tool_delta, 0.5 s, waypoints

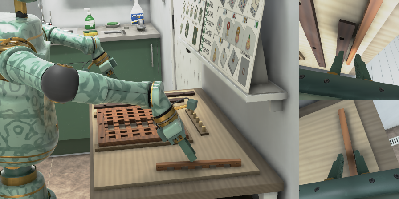R 89 552 1319, 49 87 0, 1 0 -100, 28. L -161 531 2077, 50 87 5, -12 1 99, 28. Base. Camera 606, -2 28 96, 100 5 0

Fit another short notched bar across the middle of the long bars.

R500500500 L512515516499500501500 B500500500
